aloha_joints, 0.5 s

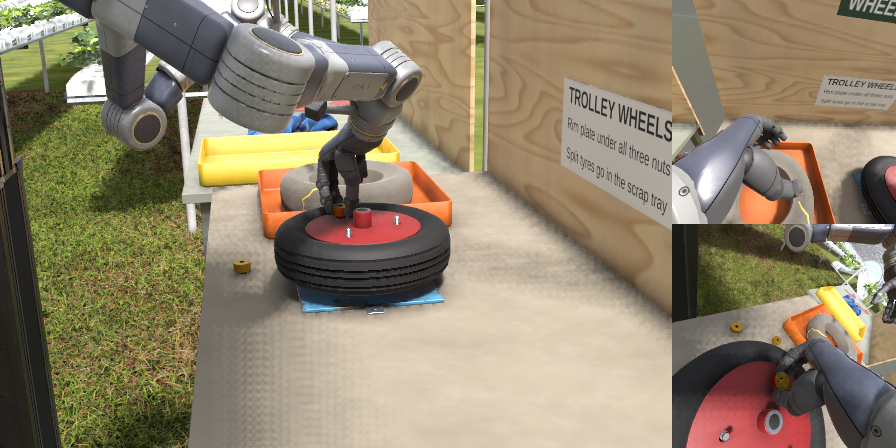R joints 29 63 -92 78 98 -69 -73, 422 -23 108, 0 -1 -100, -42 91 -1, 18, tips 13 30 124, 25 64 125, 5 62 124, -10 40 60, -21 40 55. L joints 82 22 -45 107 61 -82 10, 460 311 242, 23 -64 -73, -96 -27 -6, 65, tips 15 -7 124, 21 -87 125, 4 -87 126, -13 -87 122, -28 -89 109. Torso joints 716. Base. Camera 290 -1253 457, 9 95 -29, 99 -11 -3
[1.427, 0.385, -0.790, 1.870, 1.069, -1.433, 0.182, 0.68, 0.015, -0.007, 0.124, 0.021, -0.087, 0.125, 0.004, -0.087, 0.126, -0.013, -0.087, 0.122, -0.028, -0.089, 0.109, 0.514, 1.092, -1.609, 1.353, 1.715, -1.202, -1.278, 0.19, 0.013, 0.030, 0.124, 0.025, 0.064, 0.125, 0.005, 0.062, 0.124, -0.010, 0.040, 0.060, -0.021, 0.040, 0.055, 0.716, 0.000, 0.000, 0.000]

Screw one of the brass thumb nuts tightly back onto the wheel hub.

[1.428, 0.385, -0.791, 1.870, 1.068, -1.432, 0.182, 0.67, 0.015, -0.007, 0.124, 0.021, -0.087, 0.125, 0.004, -0.088, 0.126, -0.013, -0.087, 0.122, -0.028, -0.089, 0.109, 0.790, 0.913, -1.724, 1.768, 0.915, -0.932, -0.024, 0.03, 0.019, 0.058, 0.113, 0.021, 0.050, 0.120, 0.005, 0.050, 0.119, -0.010, 0.041, 0.058, -0.021, 0.040, 0.052, 0.716, 0.000, 0.000, 0.000]
